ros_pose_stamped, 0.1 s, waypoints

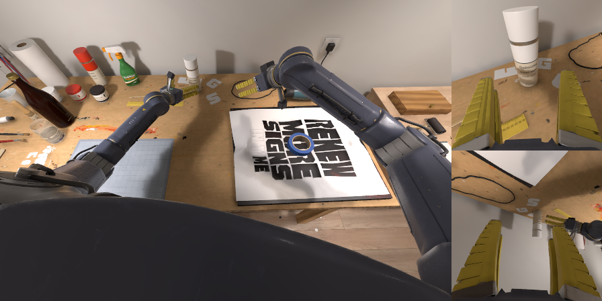R 662 73 248, 48 51 -71, -73 68 0, 88. L 764 421 97, 95 -10 -31, -10 -99 1, 110. Head 15 59. Camera 86 18 709, 50 14 -86, 27 -96 0
right_pose: {position: {x: 0.6624, y: 0.0734, z: 0.2484}, orientation: {x: -0.368, y: 0.848, z: 0.151, w: 0.349}}
right_gripper: {position: 0.0885}
left_pose: {position: {x: 0.7636, y: 0.4206, z: 0.0971}, orientation: {x: 0.807, y: -0.038, z: 0.588, w: 0.035}}
left_gripper: {position: 0.1098}
head: {pan: 0.269, tilt: 1.029}

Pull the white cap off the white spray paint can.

right_pose: {position: {x: 0.6625, y: 0.0735, z: 0.2490}, orientation: {x: -0.368, y: 0.848, z: 0.154, w: 0.349}}
right_gripper: {position: 0.0881}
left_pose: {position: {x: 0.7730, y: 0.4206, z: 0.0931}, orientation: {x: 0.808, y: -0.044, z: 0.586, w: 0.031}}
head: {pan: 0.276, tilt: 1.025}
